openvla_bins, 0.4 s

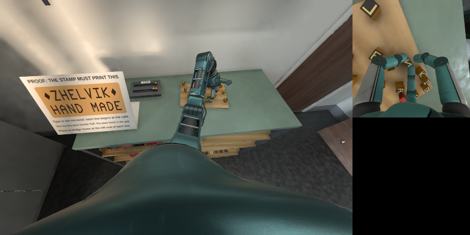R 197 -107 713, 4 79 61, -82 37 -43, 19, tips 0 -19 152, 13 7 149, -17 10 152. Base. Camera 599, 0 -51 -86

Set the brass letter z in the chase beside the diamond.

128 127 126 128 128 128 3 128 125 130 133 131 131 123 131 131 128 128 128
